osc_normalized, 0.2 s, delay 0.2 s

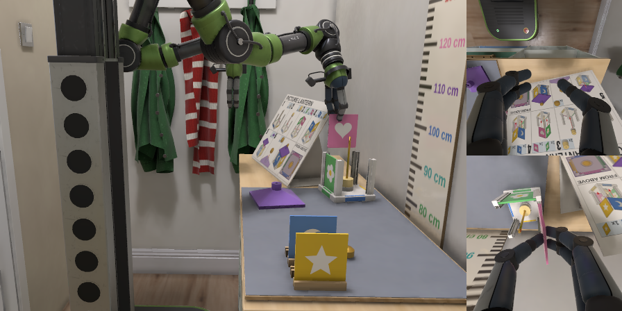R 579 66 243, 17 11 -98, -18 98 8, 0, tips 0 -7 145, 12 8 146, -12 8 146. L 272 305 253, 1 0 -100, 9 100 0, 41, tips 0 30 145, 12 -28 147, -12 -28 146. Base. Camera 277 -1116 395, 0 97 -23, 100 1 1

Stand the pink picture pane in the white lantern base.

[-0.003, -0.003, -0.068, 0.000, 0.000, 0.000, 1.00, 0.000, 0.000, 0.000, 0.000, 0.000, 0.000, 0.000, 0.000, 0.000, 0.000, 0.000, 0.000, 0.000, 0.000, 0.000, 0.35, 0.000, 0.000, 0.000, 0.000, 0.000, 0.000, 0.000, 0.000, 0.000, 0.000, 0.000, 0.000]
